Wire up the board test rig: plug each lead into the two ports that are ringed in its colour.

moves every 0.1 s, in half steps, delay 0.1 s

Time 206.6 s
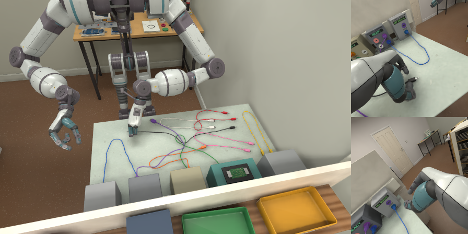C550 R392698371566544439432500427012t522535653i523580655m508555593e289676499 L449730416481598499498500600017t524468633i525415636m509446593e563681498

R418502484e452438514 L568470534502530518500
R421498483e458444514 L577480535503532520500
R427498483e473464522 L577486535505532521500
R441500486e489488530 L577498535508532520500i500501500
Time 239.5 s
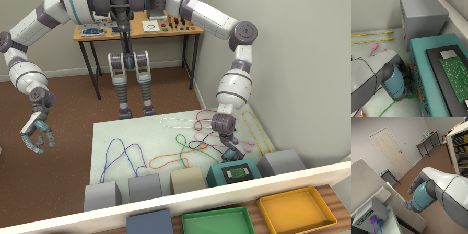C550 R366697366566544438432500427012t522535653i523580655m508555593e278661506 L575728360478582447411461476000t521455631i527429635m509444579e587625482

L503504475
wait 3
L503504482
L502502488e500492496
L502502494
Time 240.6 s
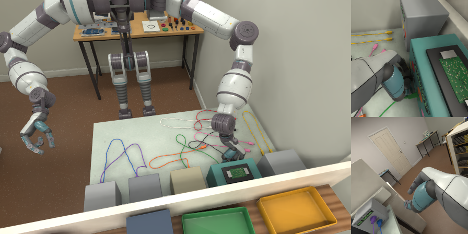C550 R366698366566544438432500427012t522535653i523580655m508555593e278661506 L575728360478582447411461476000t521455631i529429636m509444579e587624482

Li499499500
Lt500501499
Lt500503500i499498499
Li500497499
hold
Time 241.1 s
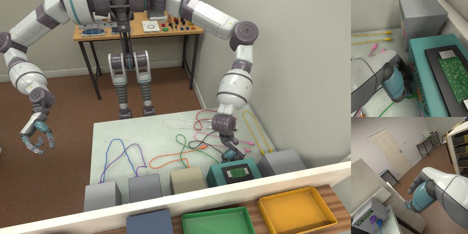C550 R366698365566544439432500427012t522535653i523580655m508555593e278661506 L575728360478582447411461476001t520458631i527427636m509444579e587624482

Lt501501500m500501502
Lt503501501i500498500m500501507
Lt503500502m500502509
Lt503500502m500501509
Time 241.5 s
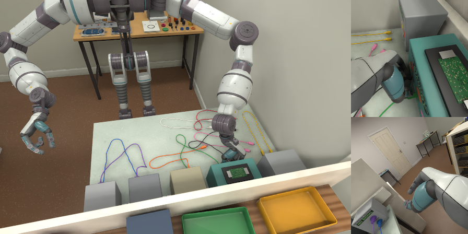C550 R366698365566544439432500427012t522535653i523580655m508555593e278661506 L575728360478582447411461476004t521460631i527424635m509445581e587624482

Lm500500507
Lm500499505
hold
L498500506
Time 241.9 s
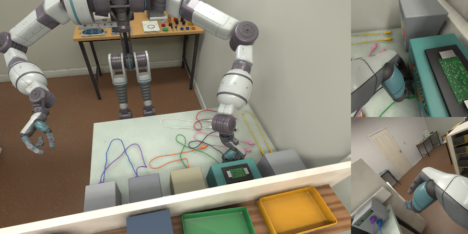C550 R366698365566544439432500427012t522535653i523580655m508555593e278661506 L575728360478582447411461476005t524460633i527423635m509446591e587624482

L496500518
L492500527
L491498531
L493498523
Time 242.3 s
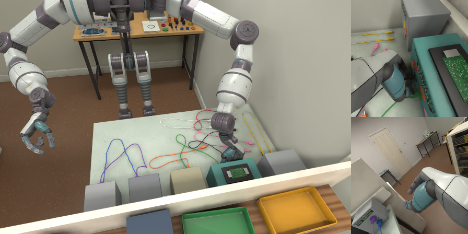C550 R366698365566544439432500427012t522535653i523580655m508555593e278661506 L574728363478582447411461476005t524460633i527423635m509445592e588624484

L498498512
hold
hold
Lt500497500i500503500
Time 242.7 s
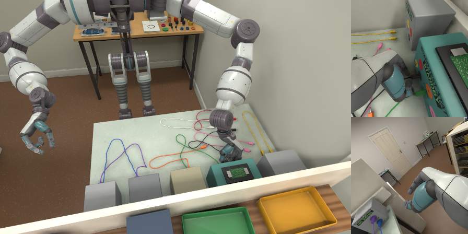C550 R366698366566544439432500427012t522535653i523580655m508555593e278661506 L573728366478582447411461476005t524460633i527423635m509445592e590623487

Lt500495500i500505500
hold
Lt500497500i500504500
Lt500500499i500502499
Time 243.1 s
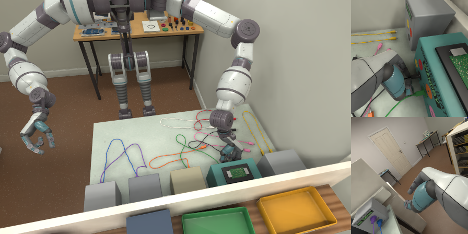C550 R366698365566544439432500427012t522535653i523580655m508555593e278661506 L573728366478582447411461476000t524456633i527427635m509445592e590623487

Lt501493496i501508496m500500498
Lt500499500i500501500m500500501
Lt501498499i501503499m499500500
Lt501493497i501508496m500500497
